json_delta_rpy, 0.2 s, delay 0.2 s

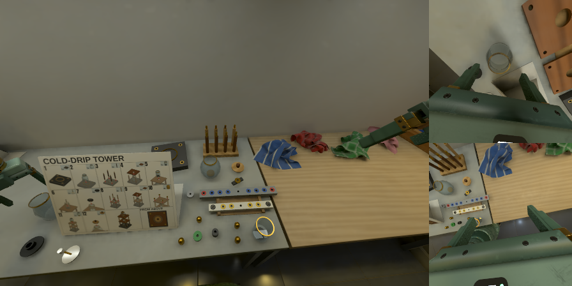R 331 -398 411, 38 0 -93, -1 -100 0, 110. L 442 617 147, 0 0 -100, 71 -71 0, 86. Base. Head -5 43. Camera 139 -7 608, 73 -6 -68, -8 -100 0

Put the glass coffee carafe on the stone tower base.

{"left": {"position": {"x": -2.1, "y": 1.8, "z": -15.5}}}
